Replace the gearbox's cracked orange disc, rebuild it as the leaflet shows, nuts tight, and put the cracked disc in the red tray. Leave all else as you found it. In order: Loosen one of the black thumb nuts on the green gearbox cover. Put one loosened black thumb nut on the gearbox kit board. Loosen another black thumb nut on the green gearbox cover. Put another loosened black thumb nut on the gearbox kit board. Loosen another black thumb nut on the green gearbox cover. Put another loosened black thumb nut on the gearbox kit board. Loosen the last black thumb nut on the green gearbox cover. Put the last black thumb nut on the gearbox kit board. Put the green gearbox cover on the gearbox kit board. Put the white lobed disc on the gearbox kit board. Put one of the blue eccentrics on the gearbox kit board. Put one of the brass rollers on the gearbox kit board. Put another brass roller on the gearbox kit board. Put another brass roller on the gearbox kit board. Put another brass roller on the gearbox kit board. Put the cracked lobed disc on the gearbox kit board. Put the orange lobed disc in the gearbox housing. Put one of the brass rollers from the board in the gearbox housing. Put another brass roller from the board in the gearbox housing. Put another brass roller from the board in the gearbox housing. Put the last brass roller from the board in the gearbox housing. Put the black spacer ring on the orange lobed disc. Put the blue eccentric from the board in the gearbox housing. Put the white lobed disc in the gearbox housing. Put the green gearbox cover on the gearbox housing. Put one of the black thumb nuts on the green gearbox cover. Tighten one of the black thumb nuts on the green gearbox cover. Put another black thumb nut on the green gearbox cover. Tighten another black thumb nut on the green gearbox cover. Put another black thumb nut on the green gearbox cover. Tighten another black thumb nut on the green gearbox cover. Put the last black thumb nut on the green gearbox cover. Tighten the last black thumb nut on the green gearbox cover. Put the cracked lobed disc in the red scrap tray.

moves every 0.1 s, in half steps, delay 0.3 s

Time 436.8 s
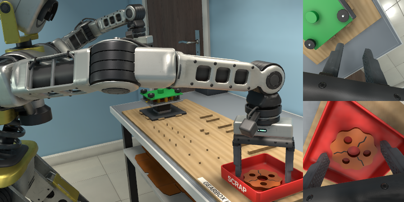C516 R555587396501600500408501539088e485522380 L486555549500600500413500549035e430515591

R460404494e467442469
R446416492
R440432491
R450454492
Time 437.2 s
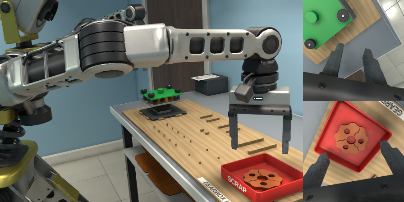C516 R550570395501600500408501539088e480512376 L486555549500600500413500549035e430515591

R466470494
R484486499
R494496500
hold
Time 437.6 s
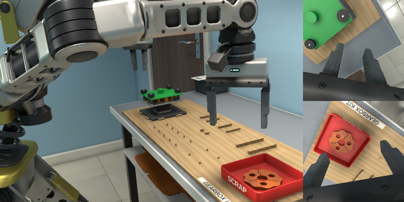C516 R540559394501600500408501539088e472506368 L486555549500600500413500549035e430515591

hold
hold
hold
hold
